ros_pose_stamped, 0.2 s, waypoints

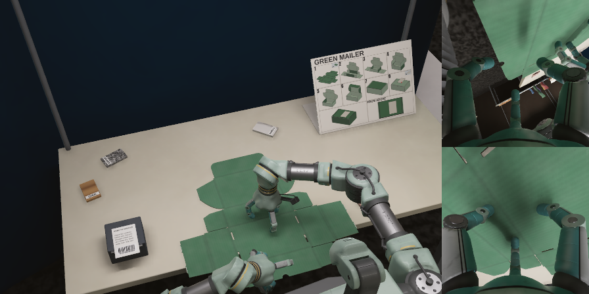R 583 -62 17, 0 1 -100, -43 90 1, 81, tips 0 -49 146, 43 23 146, -42 23 146. L 377 4 55, 32 -63 -71, 94 32 13, 81, tips 0 49 147, 42 -24 147, -41 -24 147. Base. Camera -369 395 1409, 67 -22 -70, -35 -94 -4
right_pose: {position: {x: 0.5833, y: -0.0621, z: 0.0169}, orientation: {x: -0.222, y: 0.975, z: 0.003, w: 0.001}}
right_gripper: {position: 0.0808}
right_thumb: {thumb_x: 0.0000, thumb_y: -0.0486, thumb_z: 0.1464}
right_index: {index_x: 0.0431, index_y: 0.0232, index_z: 0.1458}
right_middle: {middle_x: -0.0415, middle_y: 0.0233, middle_z: 0.1460}
left_pose: {position: {x: 0.3767, y: 0.0035, z: 0.0546}, orientation: {x: 0.557, y: 0.737, z: -0.170, w: 0.344}}
left_gripper: {position: 0.0807}
left_thumb: {thumb_x: 0.0000, thumb_y: 0.0488, thumb_z: 0.1470}
left_index: {index_x: 0.0422, index_y: -0.0243, index_z: 0.1467}
left_middle: {middle_x: -0.0412, middle_y: -0.0236, middle_z: 0.1468}
base: {forward: 0.0000, left: 0.0000, turn_left: 0.000}

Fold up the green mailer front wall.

right_pose: {position: {x: 0.5832, y: -0.0631, z: 0.0070}, orientation: {x: -0.222, y: 0.975, z: 0.001, w: 0.002}}
right_gripper: {position: 0.0820}
right_thumb: {thumb_x: 0.0000, thumb_y: -0.0481, thumb_z: 0.1465}
right_index: {index_x: 0.0425, index_y: 0.0246, index_z: 0.1467}
right_middle: {middle_x: -0.0421, middle_y: 0.0239, middle_z: 0.1463}
left_pose: {position: {x: 0.3808, y: -0.0139, z: 0.0184}, orientation: {x: 0.558, y: 0.743, z: -0.161, w: 0.333}}
left_gripper: {position: 0.0812}
left_thumb: {thumb_x: 0.0000, thumb_y: 0.0493, thumb_z: 0.1470}
left_index: {index_x: 0.0416, index_y: -0.0247, index_z: 0.1467}
left_middle: {middle_x: -0.0415, middle_y: -0.0246, middle_z: 0.1469}
base: {forward: -0.0009, left: -0.0002, turn_left: 0.000}
